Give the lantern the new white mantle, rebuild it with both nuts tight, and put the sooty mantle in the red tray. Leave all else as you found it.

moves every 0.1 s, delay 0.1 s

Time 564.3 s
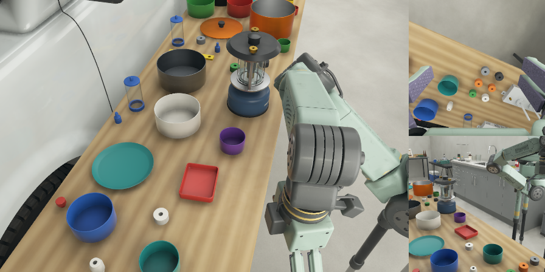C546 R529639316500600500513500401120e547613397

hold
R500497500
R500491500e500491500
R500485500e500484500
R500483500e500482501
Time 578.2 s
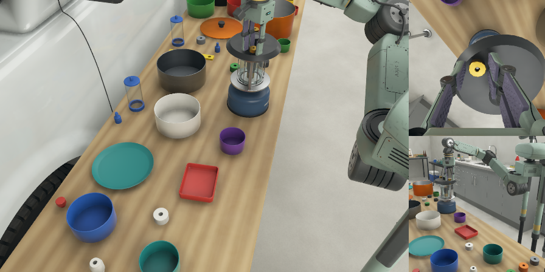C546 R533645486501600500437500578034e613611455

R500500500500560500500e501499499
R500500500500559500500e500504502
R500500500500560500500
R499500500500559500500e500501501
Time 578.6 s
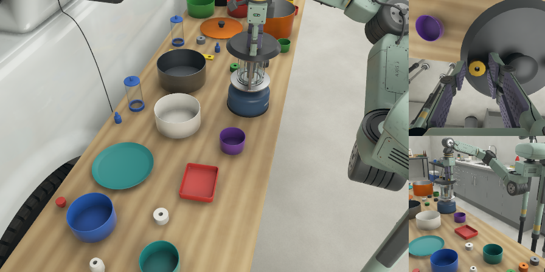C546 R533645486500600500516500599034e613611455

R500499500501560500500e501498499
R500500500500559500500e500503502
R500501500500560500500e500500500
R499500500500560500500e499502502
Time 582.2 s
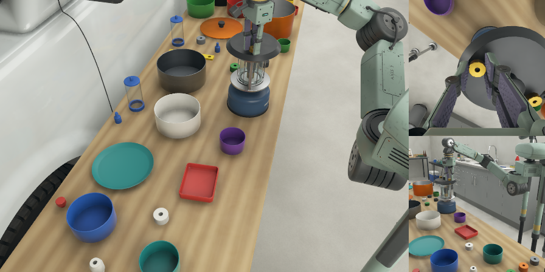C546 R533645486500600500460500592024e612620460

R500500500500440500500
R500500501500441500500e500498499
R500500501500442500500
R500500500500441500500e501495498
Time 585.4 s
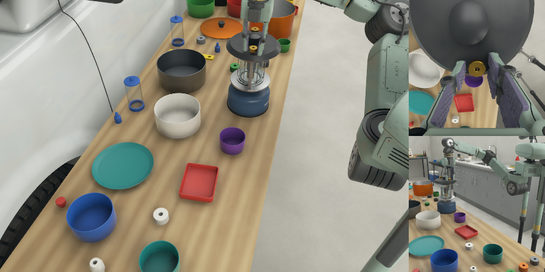C546 R533645486500600500592500460034e613611455

R500500500500559499500e499497498
R500500500500559500500e500497499
R500500501500559500500e501496497
R500499501500555500500
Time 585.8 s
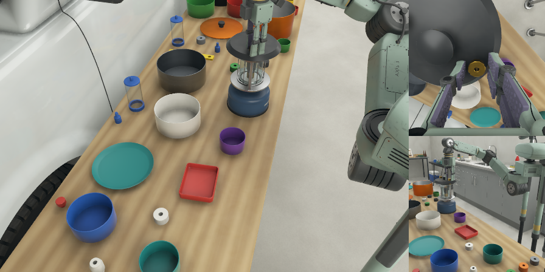C546 R533645486500600500531500405034e613610454

R500500500500536499500
R500499499500515500500
R500500500
hold
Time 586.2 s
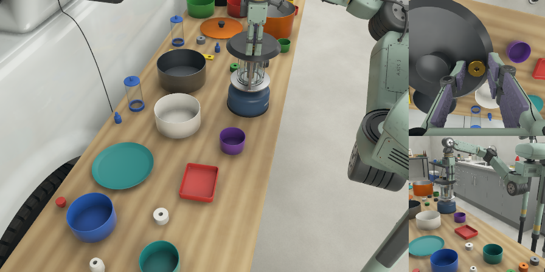C546 R533645486500600500489500401034e613607452

R500501500500496500488
R500501500500478500500
R500501500500458500500e499516511
R500500500500447500500
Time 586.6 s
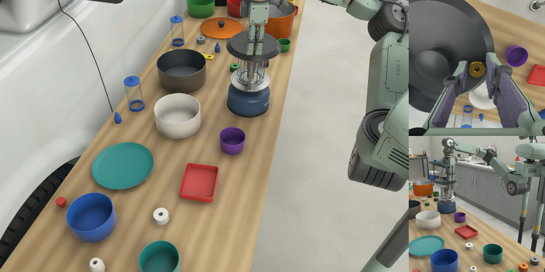C546 R533645486500600500509500400024e613609453

R500500500500445500500
R500500500500445500500
R500500499500445500497
R500500499500445500500
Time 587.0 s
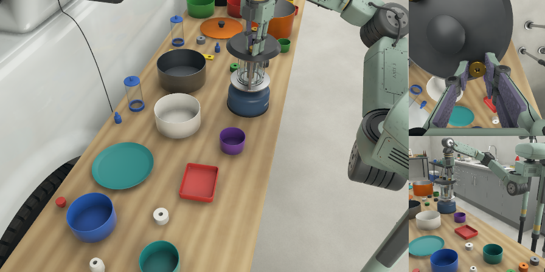C546 R533645486500600500570500428024e612616457

R500500499500444500500
R500500499500444500500e499506503
R501500499500444500500
R501500499500444500500e502497498
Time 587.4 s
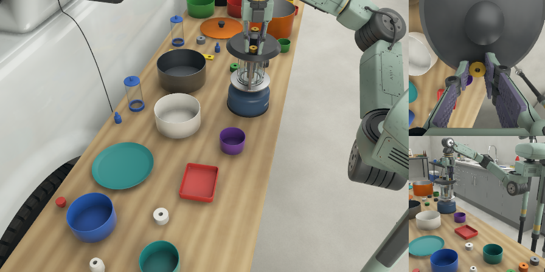C546 R533645486500600500600500508024e611620460

R501500500499445500500
R501500500499445500500e500498499
R501500500500444500500e501498499
R501500500500444500500e501499499
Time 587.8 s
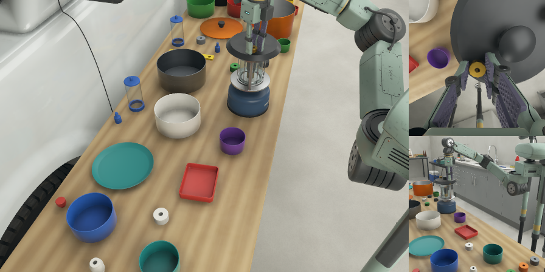C546 R533645486500600500573500569024e611621460

R501500500500444500500e501498499
R501500500500444499500
R501500500500445500500e501498499
R501500500500444500500
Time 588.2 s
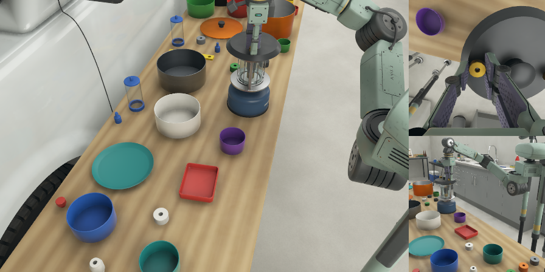C546 R533645486500600500493500600024e611620460

R501500500500445500500e500502501
R501500501500444500500e500500500
R501500501500445500500
R501500501500445500500e500497499
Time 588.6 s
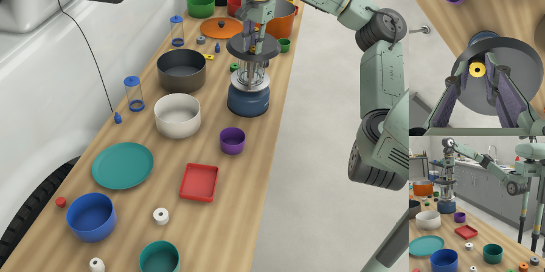C546 R533645486500600500424500565024e611620460

R500500501500445500500
R500500501500444500500e500496498
R500500501500445500500e500498499
R500500500500444500500e501499499
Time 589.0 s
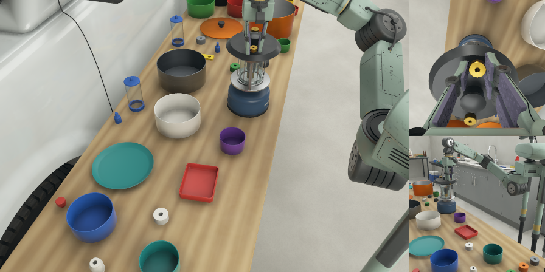C546 R533645486500600500400500503024e611621460

R500500500500443500500e500498499
R500500500500445500500
R500500500500451500510
R500500500500490500500
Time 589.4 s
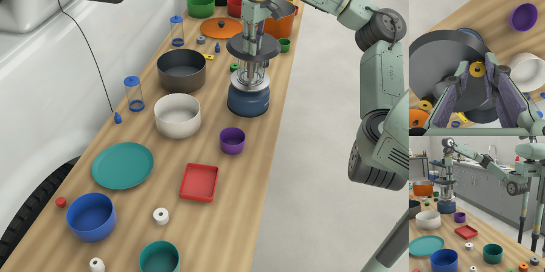C546 R533645486500600500434500425024e611620460

R500500500500531500500
R500499500501555500500e505482491
R500500500500560500500
R501500500500559500500
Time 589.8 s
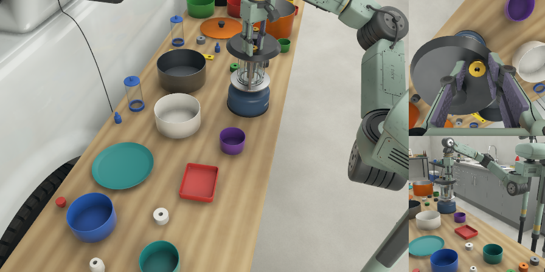C546 R533645486500600500409501458034e612619459

R501500500500560500500
R500500499500560500500
R500500499500558500500e501492495
R500500500500559500500e500500500
